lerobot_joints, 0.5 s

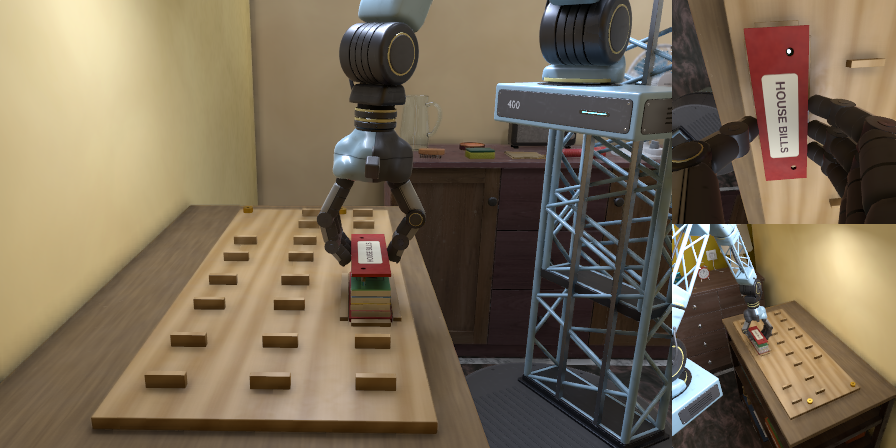R joints -18 40 -1 115 -2 23 51, 630 164 92, 3 -1 -100, 84 -53 4, 50, tips 0 -39 176, 30 33 178, 0 35 178, -30 38 178. Torso joints 573. Base. Camera 1015 879 367, -40 -87 -28, -91 42 0
{"j1.pos": -17.5, "j2.pos": 39.8, "j3.pos": -1.0, "j4.pos": 115.3, "j5.pos": -1.7, "j6.pos": 23.3, "j7.pos": 50.6, "grip.pos": 33, "thumb_x.pos": 0.0, "thumb_y.pos": -38.5, "thumb_z.pos": 175.6, "index_x.pos": 30.3, "index_y.pos": 32.9, "index_z.pos": 177.6, "middle_x.pos": 0.0, "middle_y.pos": 35.0, "middle_z.pos": 178.2, "ring_x.pos": -30.3, "ring_y.pos": 37.8, "ring_z.pos": 178.4, "t1.pos": 572.9, "forward.pos": 0.0, "left.pos": 0.0, "turn_left.pos": 0.0}

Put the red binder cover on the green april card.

{"j1.pos": -18.2, "j2.pos": 40.9, "j3.pos": -1.7, "j4.pos": 116.0, "j5.pos": -1.6, "j6.pos": 20.6, "j7.pos": 51.2, "grip.pos": 23, "thumb_x.pos": 0.0, "thumb_y.pos": -32.1, "thumb_z.pos": 174.6, "index_x.pos": 30.3, "index_y.pos": 32.2, "index_z.pos": 177.6, "middle_x.pos": 0.0, "middle_y.pos": 31.3, "middle_z.pos": 177.7, "ring_x.pos": -30.3, "ring_y.pos": 31.2, "ring_z.pos": 177.3, "t1.pos": 573.0, "forward.pos": 0.1, "left.pos": 0.0, "turn_left.pos": 0.0}
